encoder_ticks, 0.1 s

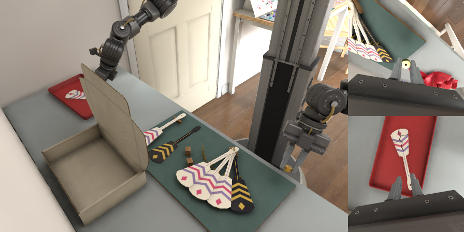R joints 11 39 -12 71 -27 -66 -76, 479 -603 85, 18 -47 -87, -94 -35 0, 23. L joints -1 23 -27 106 -21 -67 68, 443 213 101, 46 -6 -88, -18 97 -16, 20. Torso joints 930. Base. Camera 1001 285 705, -57 -51 -64, -63 77 -5
2171,2493,1916,2855,1742,1301,1183,23,2038,2313,1736,3259,1813,1283,2823,20,930,0,0,2048

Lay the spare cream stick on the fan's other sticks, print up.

2110,2498,1887,2985,1727,1275,1196,23,2038,2314,1735,3260,1815,1282,2823,0,930,0,0,2048
